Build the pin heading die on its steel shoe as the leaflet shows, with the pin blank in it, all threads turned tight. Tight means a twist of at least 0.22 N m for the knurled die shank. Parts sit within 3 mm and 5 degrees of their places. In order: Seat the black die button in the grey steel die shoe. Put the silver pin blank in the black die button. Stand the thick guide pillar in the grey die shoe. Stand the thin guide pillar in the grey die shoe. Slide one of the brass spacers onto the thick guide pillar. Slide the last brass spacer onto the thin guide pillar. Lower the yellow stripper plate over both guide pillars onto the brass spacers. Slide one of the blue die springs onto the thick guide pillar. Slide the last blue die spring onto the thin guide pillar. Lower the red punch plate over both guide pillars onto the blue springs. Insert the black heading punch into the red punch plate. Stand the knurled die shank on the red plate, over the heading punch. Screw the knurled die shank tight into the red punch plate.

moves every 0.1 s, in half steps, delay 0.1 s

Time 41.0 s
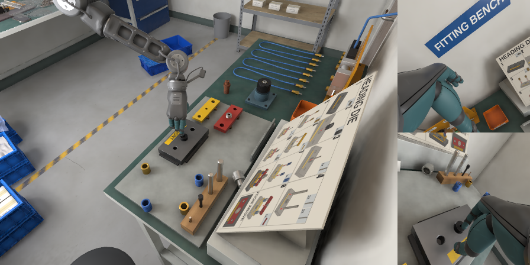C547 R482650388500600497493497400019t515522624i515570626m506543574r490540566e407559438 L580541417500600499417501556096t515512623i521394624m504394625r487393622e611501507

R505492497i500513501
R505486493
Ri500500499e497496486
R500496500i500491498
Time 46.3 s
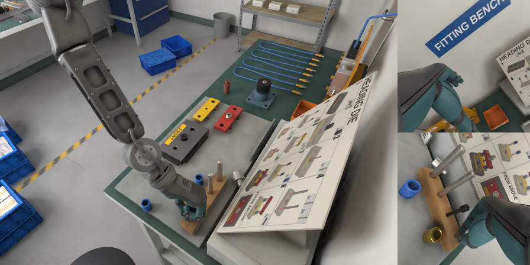C547 R491649308497594466600500492000t515539624i516555626m506543571r490540563e432535368 L580541417500600499417501556096t515512623i521394624m504394625r487393622e611501507

Rm500500497r500500497
Rm500500497r500500497
R500496498
R500480500m500500497r500501497
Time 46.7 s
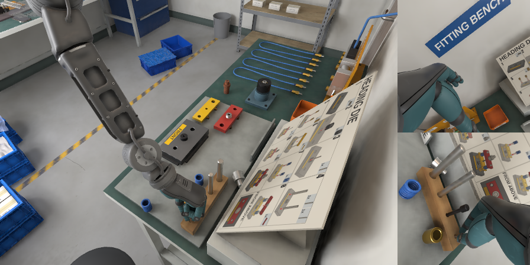C547 R491649308497594466600500492000t515539624i516555626m506543568r490540560e432534368 L580541417500600499417501556096t515512623i521394624m504394625r487393622e611501507

R498462502500498500500
R496454521500494500500
R495456542500492500500m500500497r500501498
R494464557500490500500
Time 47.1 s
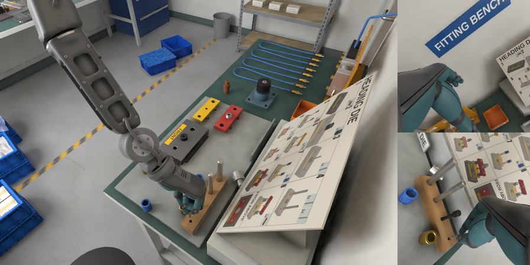C547 R491640313498594466600500496000t515539624i516555626m506544565r490542557e427525367 L580541417500600499417501556096t515512623i521394624m504394625r487393622e611501507

R496478558500488500500
R497490560500488500500m500501499r500501499
R495494561500488500500
R493496563500486500500
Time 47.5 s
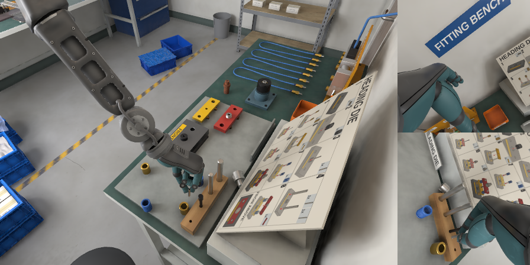C547 R490637325501594465600500505000t515539624i516555626m506544563r490543555e421520370 L580541417500600499417501556096t515512623i521394624m504394625r487393622e611501507

R495498569502484500500
R494500577502484500500
R493502588500482500500
R491506600500480500500
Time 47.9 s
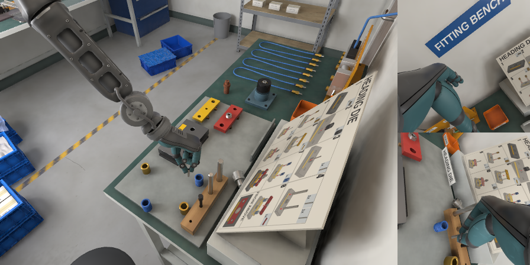C547 R489637342506594466599500517000t515539624i516555626m506545563r490543555e414519374 L580541417500600499417501556096t515512623i521394624m504394625r487393622e611501507

R493510608500478500500
R494514612502476500500
R493518610502476500500
R493520608500478500500
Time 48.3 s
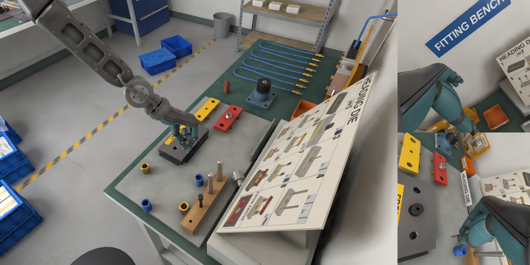C547 R488640365511594468594500534000t515539624i516555626m506545563r490543555e408522381 L580541417500600499417501556096t515512623i521394624m504394625r487393622e611501507

R496520593500482500500
R497516570502486500500
R498508539502490500500
hold
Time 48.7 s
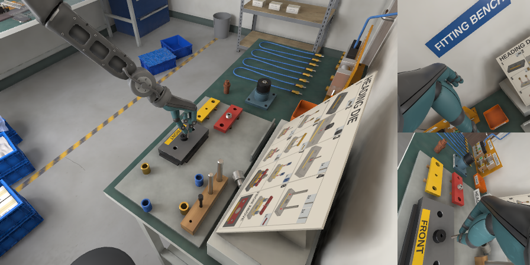C547 R487643381515594469590500543000t515539624i516555626m506545563r490543555e405525386 L580541417500600499417501556096t515512623i521394624m504394625r487393622e611501507

hold
R500500500
hold
R496500501
R484500503504500499500
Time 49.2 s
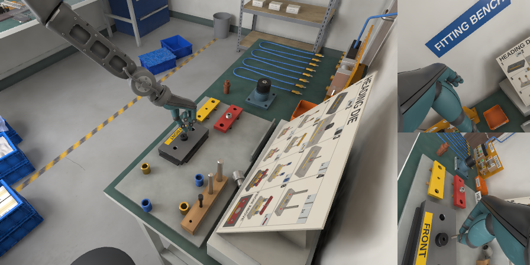C547 R487643381515594469590500544000t515539624i516555626m506545563r490543555e405525386 L580541417500600499417501556096t515512623i521394624m504394625r487393622e611501507

R475500508508500498500
R477502505508500500500
R484506503506500501500
hold
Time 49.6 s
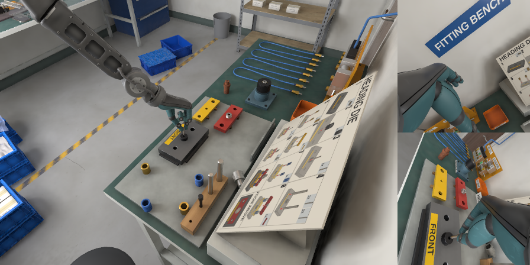C547 R483643382515595474590498544000t515539624i516555626m506545563r490543555e405522385 L580541417500600499417501556096t515512623i521394624m504394625r487393622e611501507

Rt503509497
R500500500
hold
hold
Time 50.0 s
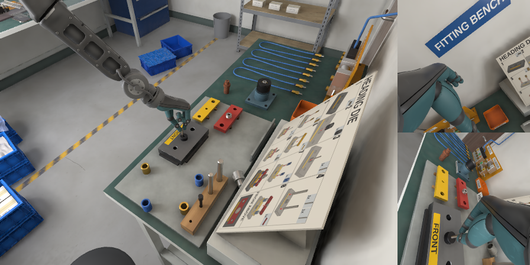C547 R482644382515595475590497544000t516539624i516555626m506545563r490543555e405523385 L580541417500600499417501556096t515512623i521394624m504394625r487393622e611501507

hold
R502500500
R502502500
R504502499
hold
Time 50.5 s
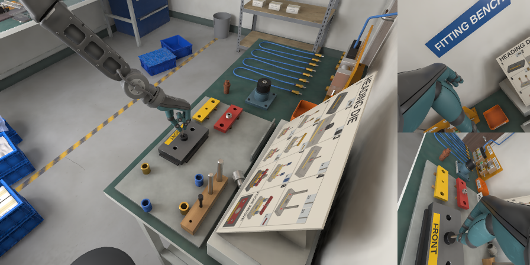C547 R482644382515596475590497544000t516539624i516555626m506545563r490543555e406523385 L580541417500600499417501556096t515512623i521394624m504394625r487393622e611501507

R502502498
hold
R502502500
hold
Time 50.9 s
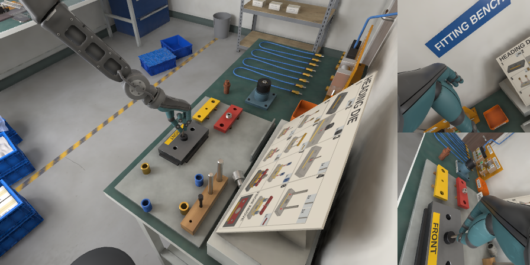C547 R483644382515595475590497544000t516539624i516555626m506545563r490543555e406523384 L580541417500600499417501556096t515512623i521394624m504394625r487393622e611501507

R502502500
R502502500
R502502500
R500504500
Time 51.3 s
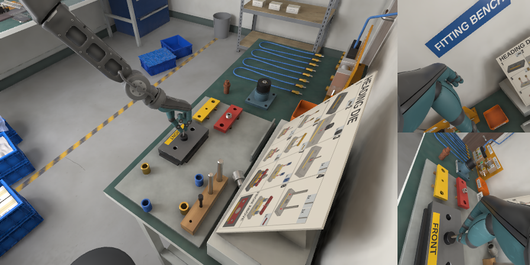C547 R483645382515595475590497544000t516539624i516555626m506545563r490543555e406524384 L580541417500600499417501556096t515512623i521394624m504394625r487393622e611501507

Rt501509497
hold
R500502500
R498506500
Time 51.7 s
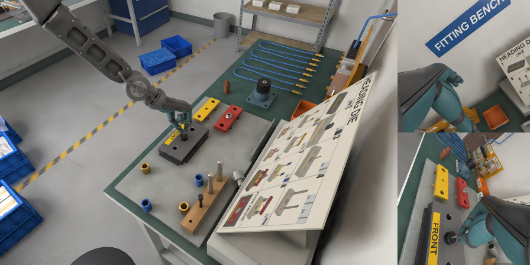C547 R483645382515595475590497544000t515539624i516555626m506545563r490543555e406524384 L580541417500600499417501556096t515512623i521394624m504394625r487393622e611501507

R498506500
R500506500
R500508500
R500510500
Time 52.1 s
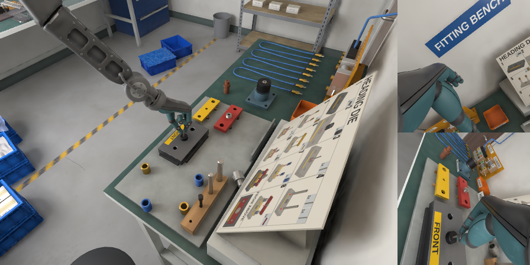C547 R483647382515595475590497544000t515539624i516555626m506545563r490543555e407526385 L580541417500600499417501556096t515512623i521394624m504394625r487393622e611501507

R500512500
R498512500
R500496500
hold
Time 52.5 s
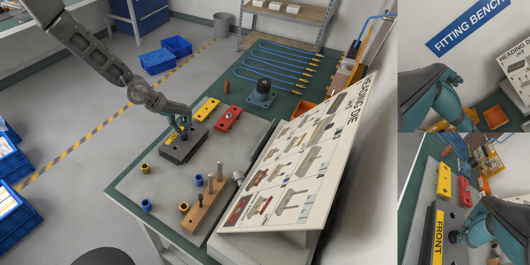C547 R483649382515595474590497544000t515539624i516555626m506545563r490543555e407527385 L580541417500600499417501556096t515512623i521394624m504394625r487393622e611501507

hold
hold
hold
hold
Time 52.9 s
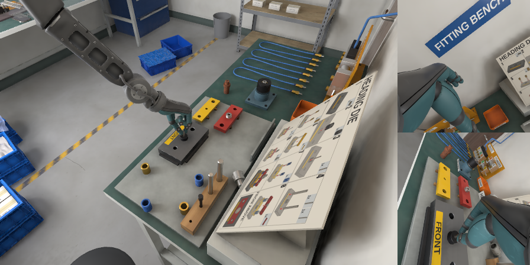C547 R483648382515595475590497544000t515539624i516555626m506545563r490543555e407526385 L580541417500600499417501556096t515512623i521394624m504394625r487393622e611501507

R500506500
R500512502
hold
hold
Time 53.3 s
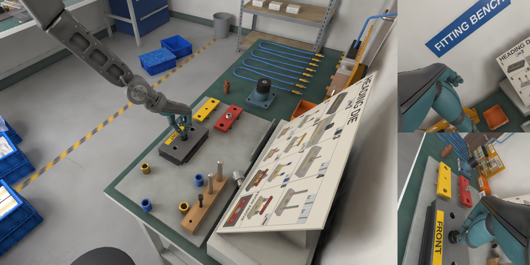C547 R483649382515595475590497544000t515539624i516555626m506545563r490543555e407528385 L580541417500600499417501556096t515512623i521394624m504394625r487393622e611501507

R500500500
hold
hold
Rt501503500i501499500m500499504
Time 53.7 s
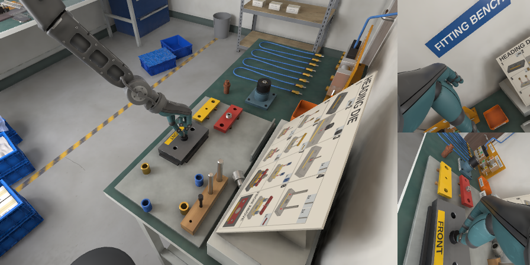C547 R483649382515595475590497544000t515539624i516555626m506545563r490543555e407528385 L580541417500600499417501556096t515512623i521394624m504394625r487393622e611501507

Rt500485503i501517503m499497520r500499502
Rt499468502i503533502m498515549r500499505
Rt500456499i504543499m499547555r500500507
Ri505531497m501557538r500500507
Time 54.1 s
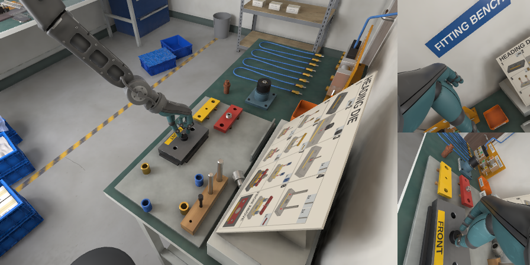C547 R483649382515595475590497544031t515518627i518579629m505547601r490542559e407528385 L580541417500600499417501556096t515512623i521394624m504394625r487393622e611501507

Rt500478496i505519496r500499505
Rm501520500r500498503
Rm500512500r500498502
Rm500508500r500499501
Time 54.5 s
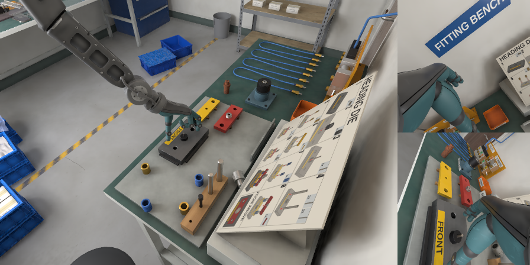C547 R483649382515595475590497544096t515489623i523605625m506600625r490541565e407528385 L580541417500600499417501556096t515512623i521394624m504394625r487393622e611501507

hold
hold
Re492506512
hold
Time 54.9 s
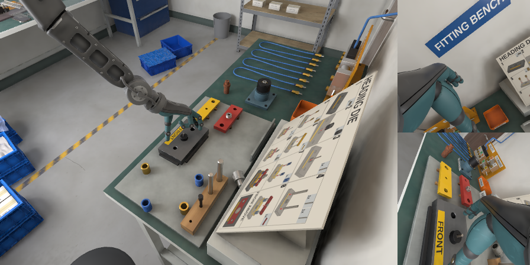C547 R483649382515595475590497544096t515488623i524606624m506606626r490540566e406528386 L580541417500600499417501556096t515512623i521394624m504394625r487393622e611501507

Re493508514
hold
Re492504512
hold
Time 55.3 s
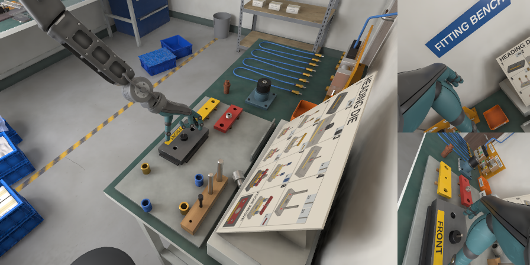C547 R483649382515595475590497544096t515488623i524606624m506606626r490540566e405529388 L580541417500600499417501556096t515512623i521394624m504394625r487393622e611501507

R500500500e491508516
Re490508519
hold
Re493508516
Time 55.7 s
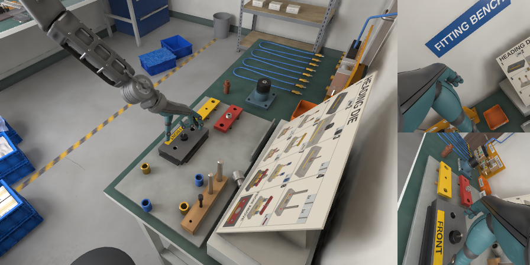C547 R483649382515596475590497544096t515488623i524606624m506606626r490540566e404530391 L580541417500600499417501556096t515512623i521394624m504394625r487393622e611501507

R502500500500500498500
Re489512525
Re489512525
Re490516529
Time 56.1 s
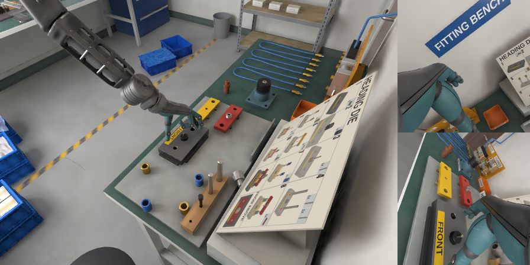C547 R483649382516595474590497544096t515488623i524606624m506606626r490540566e401533396 L580541417500600499417501556096t515512623i521394624m504394625r487393622e611501507

Re489518533
Re489522541
Re490524547
Re492530555
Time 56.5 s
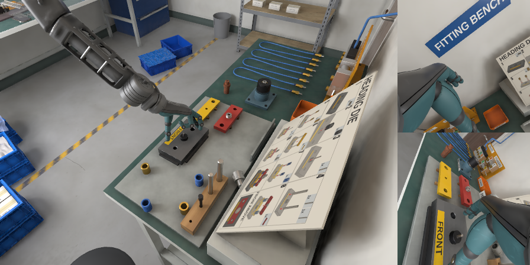C547 R483649382516595475590497544096t515488623i524606624m506606625r490540566e399537405 L580541417500600499417501556096t515512623i521394624m504394625r487393622e611501507

Re493536563
R500500502e497540570
Re504542573
Re510544576
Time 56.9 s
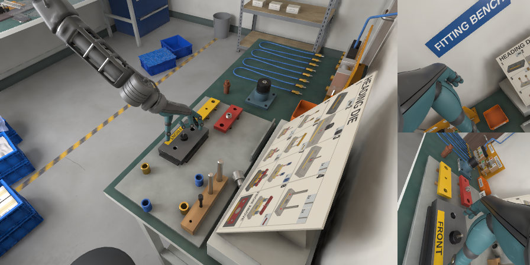C547 R483649382516595474590497544096t515488623i524606624m506606625r490540566e398545419 L580541417500600499417501556096t515512623i521394624m504394625r487393622e611501507

R502500500e519546576
R502494502t500512501i500492501m500492500e519536568
R502476500t500516501i500488501m500488500e504510538
R504458491502502502500t500514501i500487501m500489500e491488504
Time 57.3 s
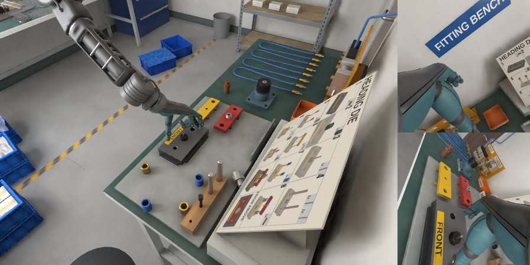C547 R483648382516595474590497544091t515495624i524600626m506602626r490540566e401552432 L580541417500600499417501556096t515512623i521394624m504394625r487393622e611501507

R519446465505506503500t500512500i500489500m500488500e494488471
R538444440509510504500t500513500i500489500m500488500e511508457
R549444426511510506500t500513500i500490500m500488500e522520442
R550446421514512507500t500511500i500489500m500488500
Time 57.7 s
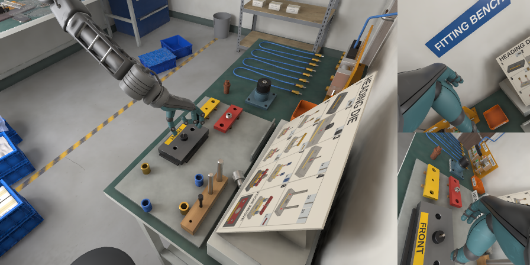C547 R488637374512597478592497539058t515512625i524585626m506586626r490540566e402553424 L580541417500600499417501556096t515512623i521394624m504394625r487393622e611501507

R550448419514512507500t500509500i500489500m500488500
R550452419513512505500t500509500i500488500m500488500e534504413
R551464417513514505500t500500499i500498499m500498499e541498407
R553476415514514507500t500499500i500497500m500498500
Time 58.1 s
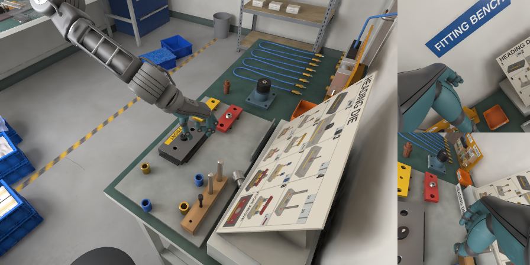C547 R499626357506599487595498531032t515524625i524571626m506571626r490540566e410554405 L580541417500600499417501556096t515512623i521394624m504394625r487393622e611501507

R553488415515514505500t500500499i500498500m500499500
R548496422513512503500t501506499i500494499m500495499r500500499
R538500439511510504500t500501500i500498500m500499500
R526500458507506503500t500502501i500498500m500497500r500500501
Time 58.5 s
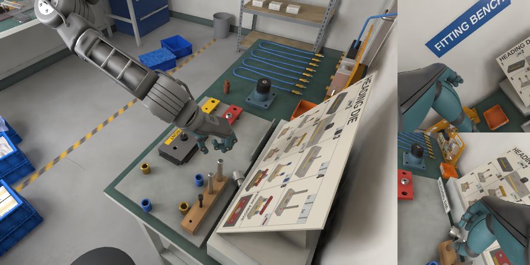C547 R509624341501600498598499522028t515525624i524567625m506569625r490540565e423556390 L580541417500600499417501556096t515512623i521394624m504394625r487393622e611501507

R512500481t500499500i500500501m500499500r500500501
Rt500500501i500499500m500499500
Rt500503500i500498500m500499500
R500500500t500501500i500500499
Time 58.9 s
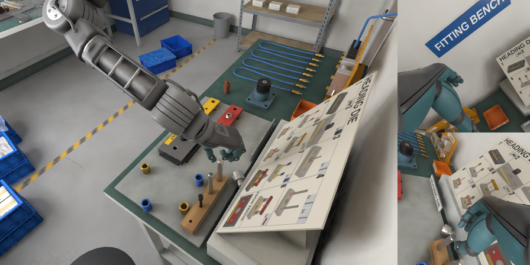C547 R512624337500600500598500520028t515524624i524567626m506568625r490540566e425556388 L580541417500600499417501556096t515512623i521394624m504394625r487393622e611501507

R500506502500502500500t500502500
R496524509i500501500
R493544514
R494560511
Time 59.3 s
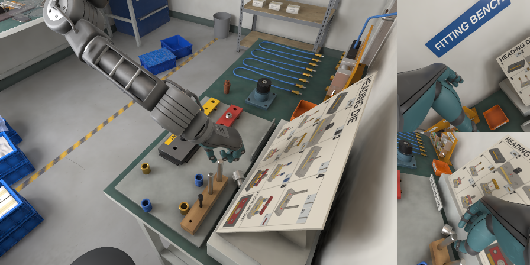C547 R511627338500600500598500519025t515527625i524567625m506567625r490540566e425558390 L580541417500600499417501556096t515512623i521394624m504394625r487393622e611501507

R499564504
R500558500
R500546500
R500524500
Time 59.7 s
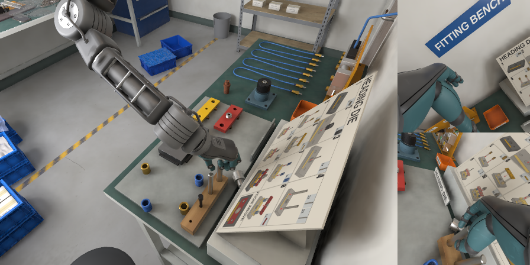C547 R511640339500600500598500519025t515527625i524567625m506567625r490540566e430562392 L580541417500600499417501556096t515512623i521394624m504394625r487393622e611501507

hold
hold
hold
Rt500506500i500495500m500496500
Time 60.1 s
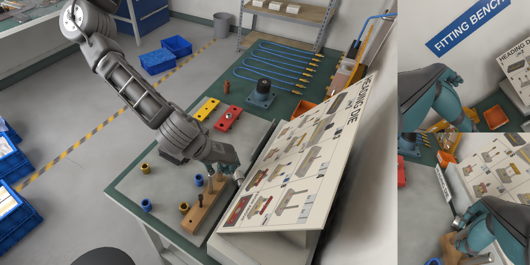C547 R511642339500600500598500519025t515527625i524567625m506567625r490540566e430562392 L580541417500600499417501556096t515512623i521394624m504394625r487393622e611501507

R500500498
Rt500505500i500495500m500495500
Rt500505500i500495500m500495500
Rt500505500i500495500m500495500
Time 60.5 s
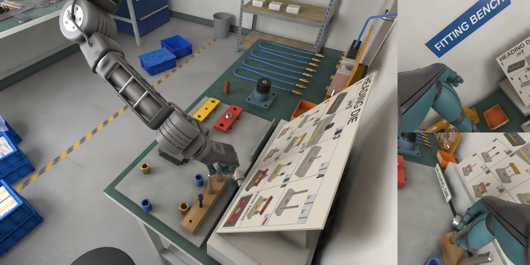C547 R511642338500600500598500519013t515533625i524561625m506561625r490540566e430562392 L580541417500600499417501556096t515512623i521394624m504394625r487393622e611501507

Rt500505500i500495500m500495500
Rt500503499i500498500m500499500
R500500500t500510496i499496498m500497498r500500498
Rt501516494i498493497m500494496r500500497
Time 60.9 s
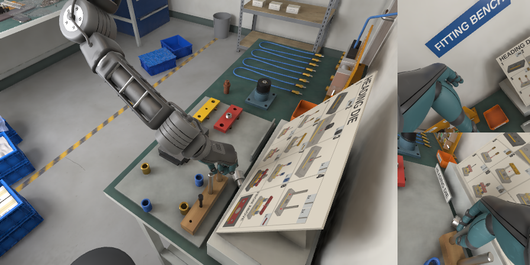C547 R511642338500600500598500519009t515535625i524558626m506560626r490540566e430562392 L580541417500600499417501556096t515512623i521394624m504394625r487393622e611501507

Rt502518493i498492497m500492496r500500497
Rt502517494r500500497
Rr500500497
Rr500500497
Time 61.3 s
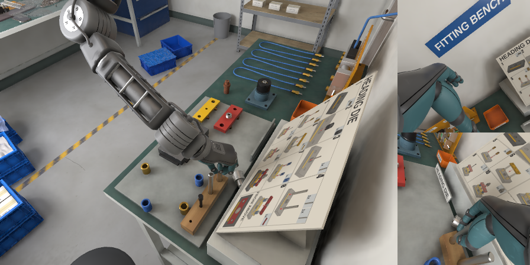C547 R511642338500600500598500519007t515536624i524558625m507560625r490540562e431562392 L580541417500600499417501556096t515512623i521394624m504394625r487393622e611501507

R500496500r500500497
R500480500
R498460502m499491496r500501497
R492448518
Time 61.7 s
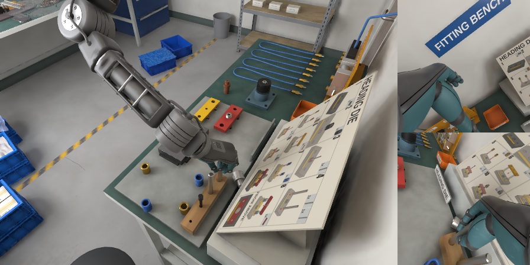C547 R511638339500600500598500519007t515537624i524558625m506560625r490540558e428561391 L580541417500600499417501556096t515512623i521394624m504394625r487393622e611501507

R481450543e447478522
R469470572502500500500i499491497r500501499
R463494594502500498500
R461506603
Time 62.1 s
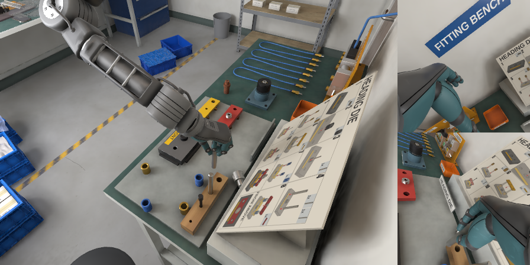C547 R505631353501600500598499519007t515537624i524557625m506559625r490542556e416556399 L580541417500600499417501556096t515512623i521394624m504394625r487393622e611501507

R461506603502500498500i498493497r500501499
R459506601502500498500
R459508601501500496500
R461508601
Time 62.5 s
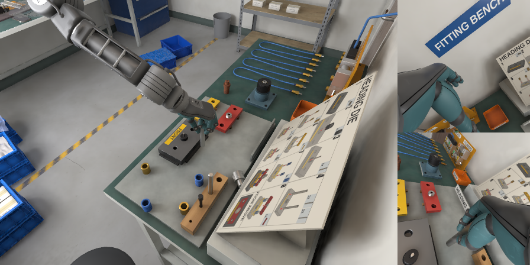C547 R496633375503600500598497519007t515537624i524557625m506559625r490543555e404552414 L580541417500600499417501556096t515512623i521394624m504394625r487393622e611501507

R463506594502500498500
R472504576
R479502554
R490500527
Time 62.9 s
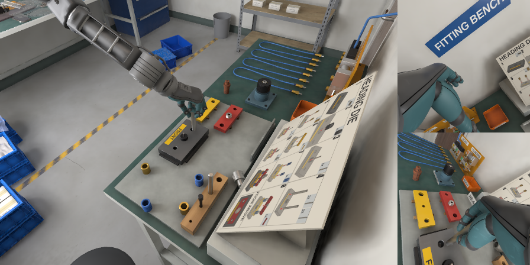C547 R490634391504600501598496519007t515537624i524557625m506559625r490543555e398547427 L580541417500600499417501556096t515512623i521394624m504394625r487393622e611501507

hold
R500500500
hold
hold
R498502500
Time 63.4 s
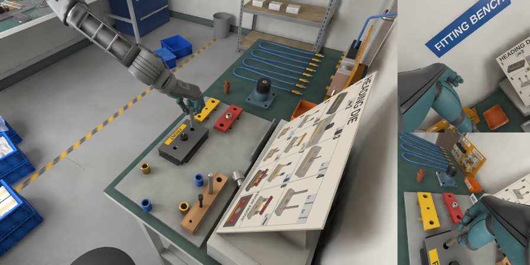C547 R489634392504600501598496519007t515537624i524557625m506559625r490543555e398547428 L580541417500600499417501556096t515512623i521394624m504394625r487393622e611501507

R497506503498500502500
R497510503
R500510502
R504510499498500500500
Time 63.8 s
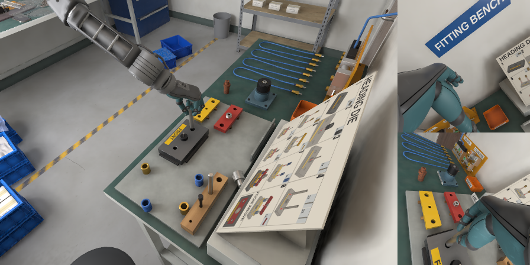C547 R489636393503600500598497519007t515537624i524557625m506559625r490543555e398547428 L580541417500600499417501556096t515512623i521394624m504394625r487393622e611501507

R506508499
R504510499
R500510498
R498510500
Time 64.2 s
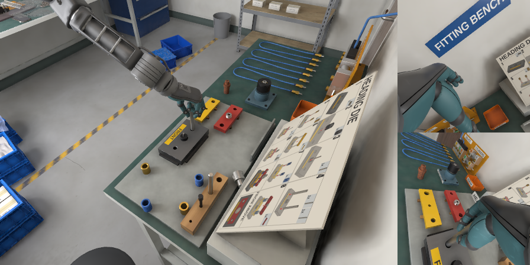C547 R490638393503600499598497519007t515537624i524557625m506559625r490543555e399549428 L580541417500600499417501556096t515512623i521394624m504394625r487393622e611501507

R500510500
R500510500
R500510500
R498512500
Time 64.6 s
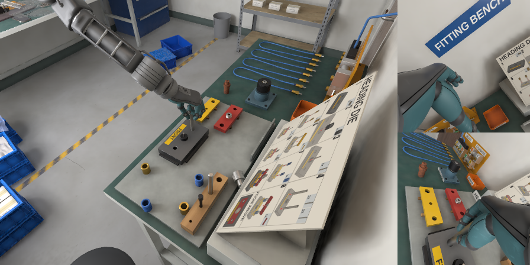C547 R489641393503600499598497519007t515537624i524557625m506559625r490543555e400550428 L580541417500600499417501556096t515512623i521394624m504394625r487393622e611501507

R500510500
R500506500
hold
hold
